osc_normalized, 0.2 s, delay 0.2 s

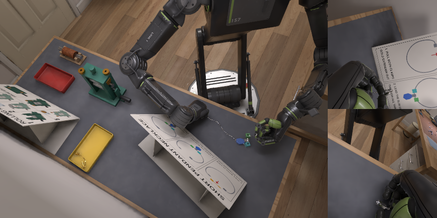R 348 -245 845, 2 -3 -100, -70 71 -3, 9, tips 17 29 107, 18 64 106, 6 43 75, -10 40 66, -22 39 59. L 503 -55 975, -9 -100 -4, -79 4 61, 0, tips 17 -39 105, 19 -51 108, 7 -45 62, -10 -42 56, -22 -41 51. Base. Camera 778 -302 1871, -43 -7 -90, 10 99 -12

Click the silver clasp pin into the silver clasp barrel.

[0.001, -0.008, 0.015, 0.000, 0.000, 0.000, 0.79, 0.000, 0.000, 0.000, -0.005, -0.002, 0.009, 0.000, 0.000, 0.000, 0.000, 0.000, 0.000, 0.000, 0.000, 0.000, 0.000, 0.000, 0.000, 0.000, 0.000, 0.000, 1.00, 0.000, 0.000, 0.000, 0.000, 0.000, 0.000, 0.000, 0.000, 0.000, 0.000, 0.000, 0.000, 0.000, 0.000, 0.000, 0.000, 0.000, 0.000]
